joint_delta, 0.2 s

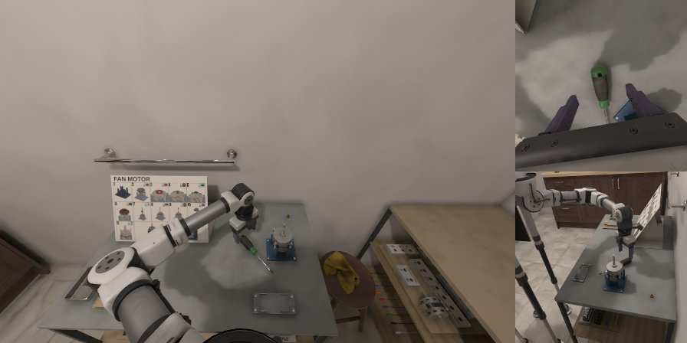R joints -48 77 94 111 104 91 84, 690 -71 79, 0 0 -100, 54 -84 0, 81. Torso joints 666. Base. Camera 255 -20 714, 79 -19 -58, -23 -97 0

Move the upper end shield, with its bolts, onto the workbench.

R540512465523474534345514 B500500500
